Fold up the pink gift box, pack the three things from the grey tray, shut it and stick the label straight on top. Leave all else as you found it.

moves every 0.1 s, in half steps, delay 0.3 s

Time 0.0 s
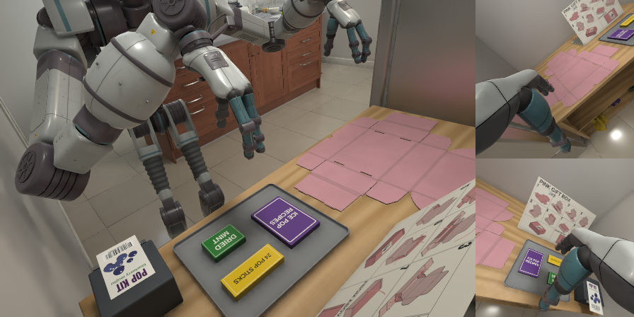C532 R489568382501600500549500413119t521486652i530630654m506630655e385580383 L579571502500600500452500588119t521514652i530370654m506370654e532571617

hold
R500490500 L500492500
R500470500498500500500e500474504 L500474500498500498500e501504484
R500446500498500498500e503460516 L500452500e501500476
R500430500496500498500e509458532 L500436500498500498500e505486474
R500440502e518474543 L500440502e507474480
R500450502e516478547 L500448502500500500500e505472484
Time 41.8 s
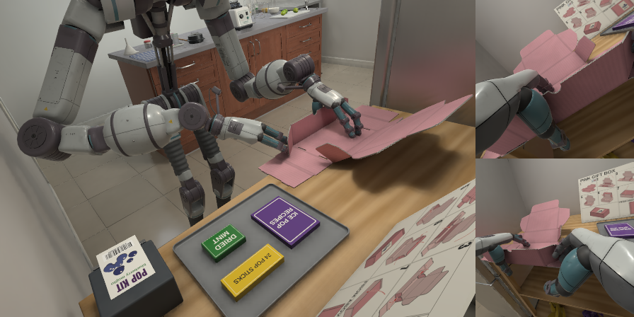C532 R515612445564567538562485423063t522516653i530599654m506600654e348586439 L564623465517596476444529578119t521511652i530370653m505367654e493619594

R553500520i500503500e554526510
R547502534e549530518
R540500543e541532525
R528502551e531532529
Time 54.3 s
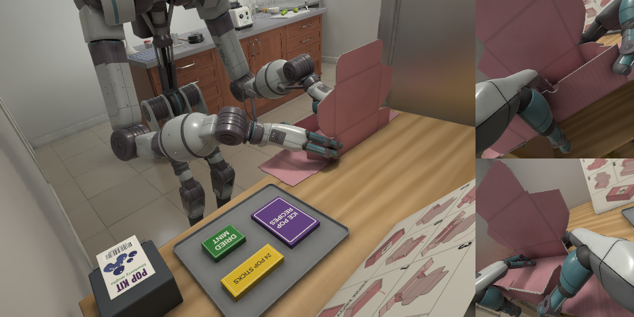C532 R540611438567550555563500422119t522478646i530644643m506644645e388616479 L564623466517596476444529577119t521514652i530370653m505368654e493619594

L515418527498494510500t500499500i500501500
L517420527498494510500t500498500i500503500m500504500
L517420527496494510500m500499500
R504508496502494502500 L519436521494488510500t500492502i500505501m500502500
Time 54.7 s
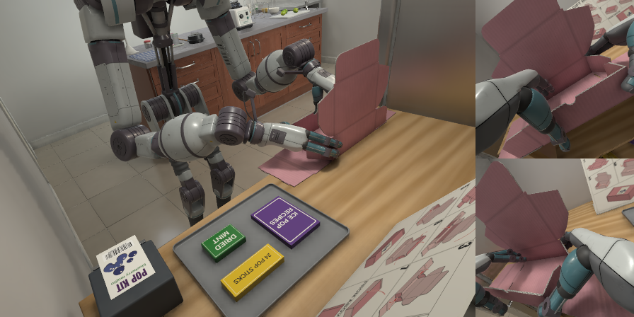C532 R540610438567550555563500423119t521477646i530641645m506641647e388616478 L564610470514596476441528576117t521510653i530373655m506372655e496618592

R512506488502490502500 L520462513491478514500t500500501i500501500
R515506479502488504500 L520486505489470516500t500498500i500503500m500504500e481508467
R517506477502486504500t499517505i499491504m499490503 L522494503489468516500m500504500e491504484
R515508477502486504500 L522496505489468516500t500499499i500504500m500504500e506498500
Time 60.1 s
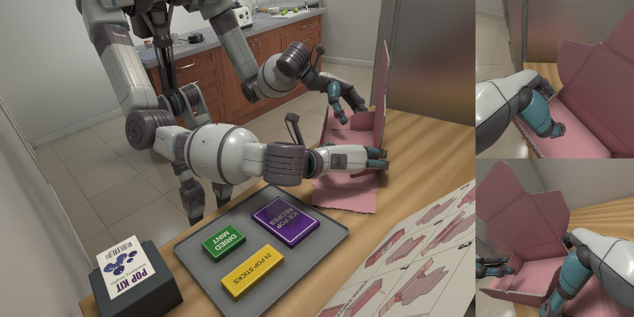C532 R556610413531550581593500464119t519477645i527644644m504641648e423589442 L573607454523570432421473445073t522485653i529389654m505394655e507614573

Rt498519505i499487504 L495500522i500502500m500495501
L484502545500504500500i500498500
L480502559500504500500i500496501e470518551
L484500559500504500500i500494501
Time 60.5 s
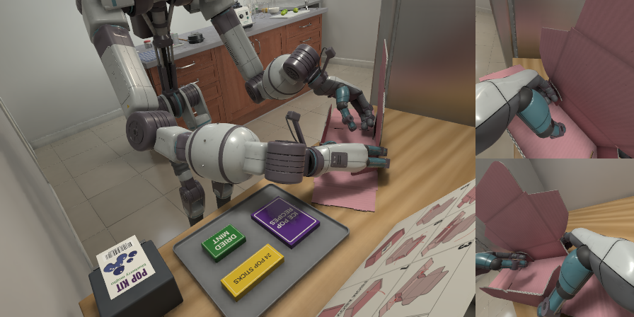C532 R557610415532550581593500463119t522477646i530642645m506641648e423590443 L576608445521570431421471447059t522485653i530409654m505403654e511612566

L498500550500506500500i500494500
L516502543500508500500i500495500
Rt500518505i499489504m499490502 L528502541500508500500
L528496541500510500500i500498500
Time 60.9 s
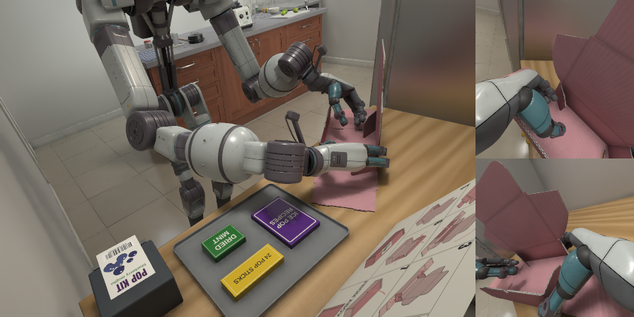C532 R557610415532550581593500464119t521478646i530641645m507641647e423590443 L572608455519570431419471448062t522484653i530405655m505400655e507615575

L515472535500518494500e532488557
L503448530499526486500e542482564
L493438528499530482500e543478570
L483446531499532482500
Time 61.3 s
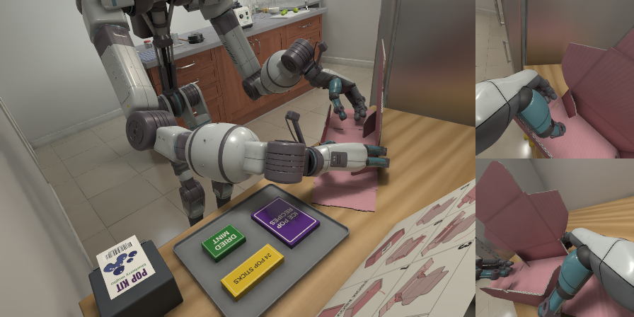C532 R557610415531550581593500464119t521478646i530641645m507641647e423590443 L576608464515569430416471453064t522484653i530400655m505400655e508614585

L467466535497534484500
L451484540497534484500
L440498544497534484500e496474614
L438500546497532482500e496466616
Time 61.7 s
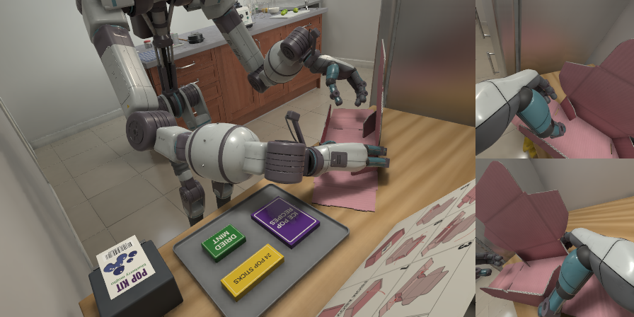C532 R557610415531550581593500464119t521478646i530641645m507641647e423590443 L575597470509568427406481471064t522484653i530400655m505400655e516610599

L438504546497532482500e496458616
L438504546497532484500
L436506546499534484500
L438512544499534484500
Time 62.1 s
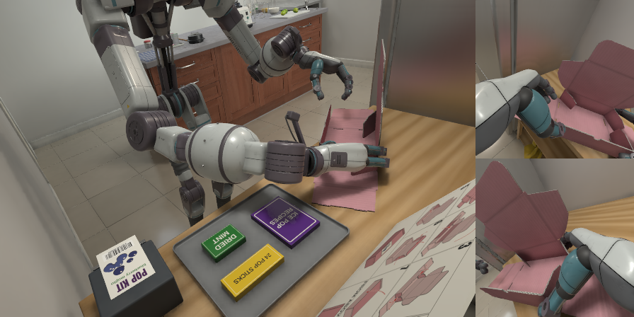C532 R557610415531550581593500464119t522478646i530641645m507641647e423590443 L563594478500566425401493493064t522484653i530400655m505400655e517605620

Rt501518505i498489504 L449536532497532484500
L463566519497528486500e491456572
L476590507498526488500
L486594501500522490500
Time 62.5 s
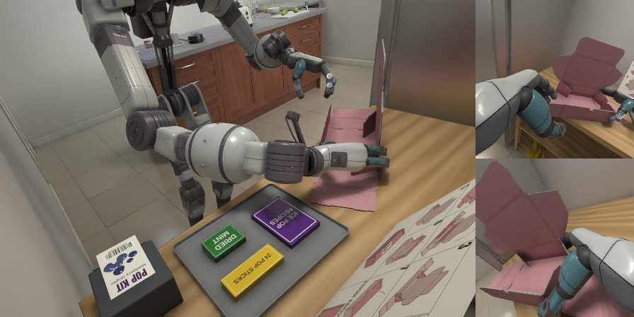C532 R557610415531550581593500464119t521478646i530641645m507641647e423590443 L550595488492567426401505516064t522484653i530400655m505400655e515595642

L494566498500512494500
L500528500
hold
hold
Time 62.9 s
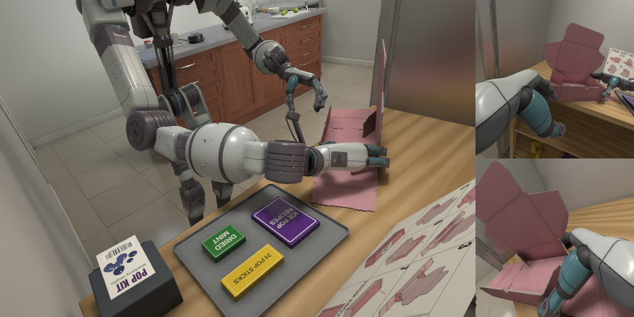C532 R557610415531550581593500464119t522478646i530641645m506641647e423590443 L544612490484567428407515534064t522484653i530400655m505400655e513589653

hold
L520500493
L538500489
L550502488
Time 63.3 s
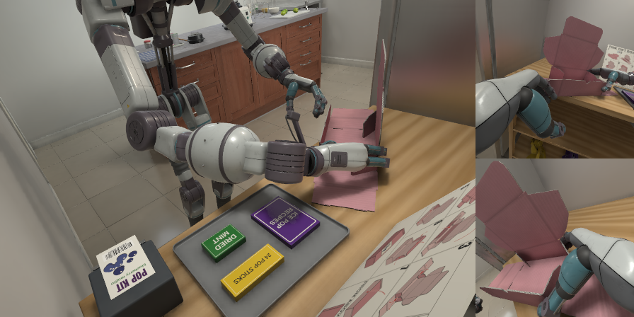C532 R557610415531550581593500464119t522478646i530641645m506641647e423590443 L544614490484567427407516535064t522484653i530400655m505400655e512589653

L548504488
L549502478e545490478
L551500466e547494466
Rt499518505i499490504m499489503 L547500458m500499500e541504458
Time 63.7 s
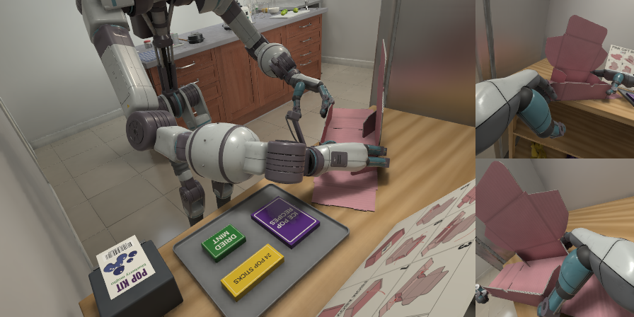C532 R557610415531550581593500464119t523478646i530641645m506641647e423590443 L552614488484567427407515535064t522484653i530400655m505400655e518588651

L534500457m501498500
L520504453m500499500
L510500448i500495501
L496500440i501490501
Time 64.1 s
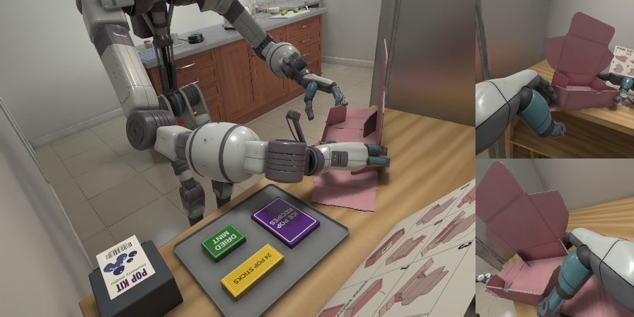C532 R558610415531550581593500464119t522478646i529641645m506641647e423590443 L560614482484567427407515535063t522484653i530404654m505400655e525587645

L484502439i502488501
Ri501486506m501491502 L470502443i503486501
L458502451i503490501e486530452
L445498470
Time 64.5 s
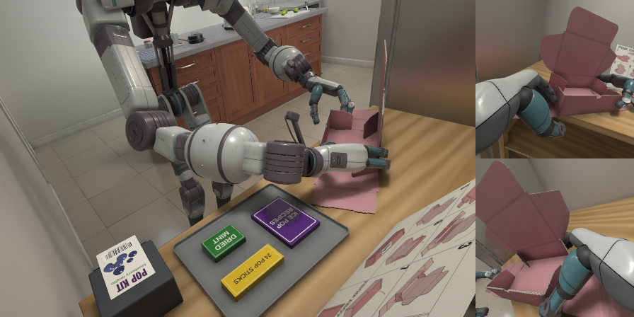C532 R557610413532550580593500463119t520479646i528643644m505642647e423590443 L562614473485567427407515534061t522485653i528408654m506399655e527592636

L439498482
L456500492i500502500
L486502499i500503500
L522502511i499505500
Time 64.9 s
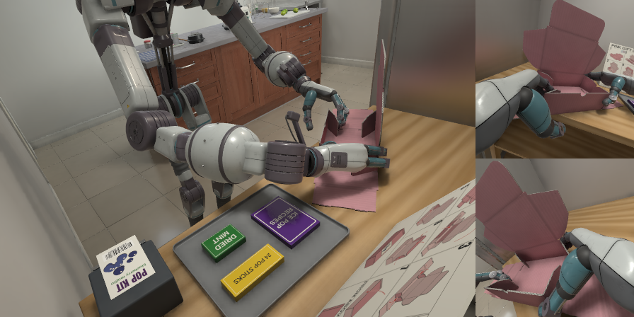C532 R557610415531550581593500464119t521478646i530642645m507642648e423590443 L551614464484567427407515534068t522484653i531393655m506399655e522600626

L547502522i499505500
L561502528i499505499e543462530
Rt501519505i498488504 L559502530i500504499
L541502539
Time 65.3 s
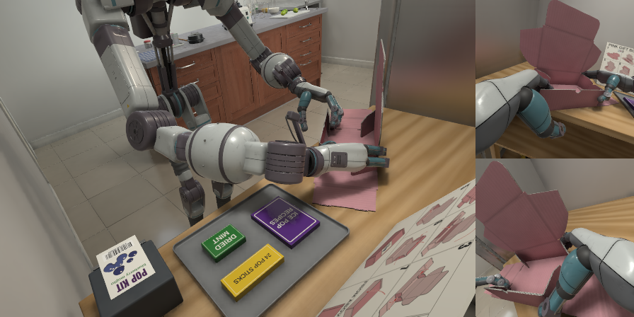C532 R557610415531550581593500464119t521478646i530641645m507642648e423590443 L551614465484567427407516534067t522485653i531396655m505399655e521601626

L520498547
L508500552i500500501
L512498548502500502500
L529498521508500510500
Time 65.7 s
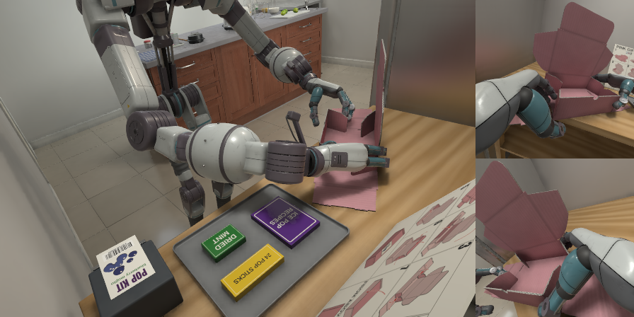C532 R557610415531550581594500465119t522478646i530641645m507641648e423590443 L561614472484567427407515535065t522485653i530400654m505399655e528593633

L552492488515498519500
L565488470519498525500
L563490470521498525500e592446451
L541500482515500517500
